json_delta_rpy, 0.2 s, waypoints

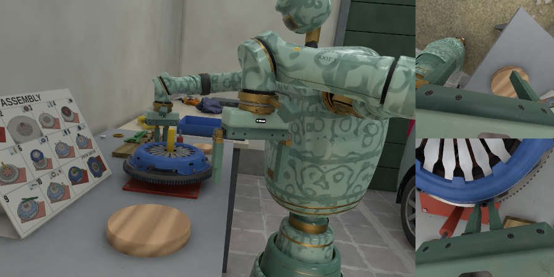R 481 -241 83, 1 1 -100, 99 16 1, 15. L 377 364 190, 0 1 -100, 100 3 0, 110. Base. Camera 590 901 386, -23 -95 -23, -97 22 9

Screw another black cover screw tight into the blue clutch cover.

{"right": {"position": {"x": 9.4, "y": 2.0, "z": -0.1}, "rotation": {"roll": 0.1, "pitch": 0.1, "yaw": -0.1}}, "left": {"position": {"x": -0.4, "y": 0.0, "z": 0.2}}, "base": {"forward": -0.2, "left": -0.4, "turn_left": -0.1}}
